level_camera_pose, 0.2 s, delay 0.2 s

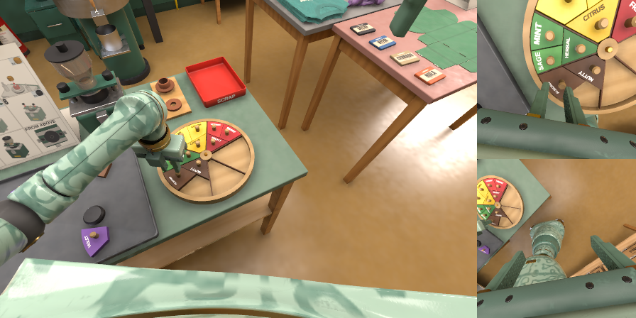R 220 112 224, 0 100 0, 100 0 -7, 110. L -182 521 298, 0 100 0, 99 0 -12, 25. Base. Camera 1397, 0 85 53, 100 0 0
R555528306500600500600500493110 L454630325500600500599500488025 B500500500

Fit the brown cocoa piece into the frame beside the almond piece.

L435630328501600500589499545028
